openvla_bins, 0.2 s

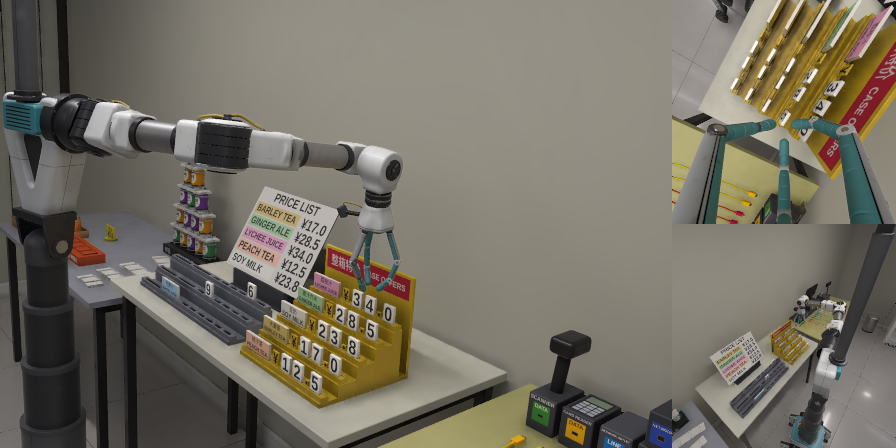R 80 143 1598, -6 93 37, 76 -19 62, 27, tips 0 -20 199, 17 10 199, -17 10 199. Base. Camera 774, 6 -97 -24

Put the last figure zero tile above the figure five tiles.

126 128 126 128 128 128 40 128 128 128 128 128 128 128 128 128 128 128 128
